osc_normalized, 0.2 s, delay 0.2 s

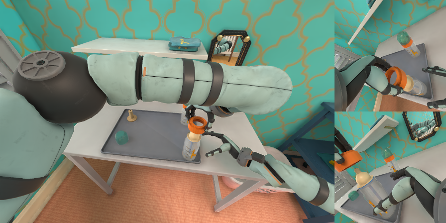R 464 -195 98, 18 95 -26, 98 -19 0, 81, tips 13 -10 103, 18 89 104, 3 90 105. L 470 -143 212, 0 0 -100, -86 -50 0, 53, tips 13 -6 105, 18 -71 106, 3 -71 105. Camera 217 -12 489, 75 -8 -66, -9 -100 2

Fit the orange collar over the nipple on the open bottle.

[0.006, 0.065, -0.016, 0.000, 0.000, 0.000, -1.00, 0.000, 0.000, 0.000, 0.000, 0.000, 0.000, 0.000, 0.000, 0.000, 0.006, -0.001, -0.054, 0.000, 0.000, 0.000, 0.07, 0.004, -0.010, -0.006, 0.000, 0.000, 0.000, 0.000, 0.000, 0.000]
